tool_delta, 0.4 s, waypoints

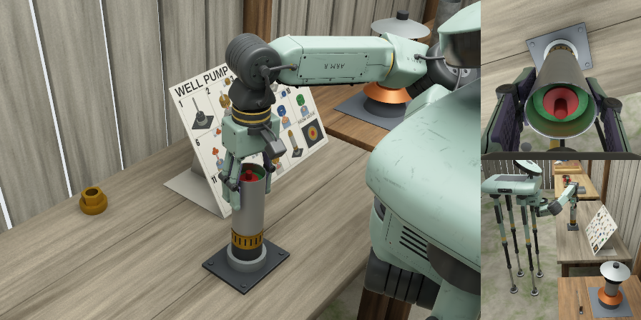R 24 565 747, 0 100 0, 85 0 53, 59. Base. Camera 740, 1 56 83, 100 -2 0

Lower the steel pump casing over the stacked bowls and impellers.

R500499502500500608490 B500500500
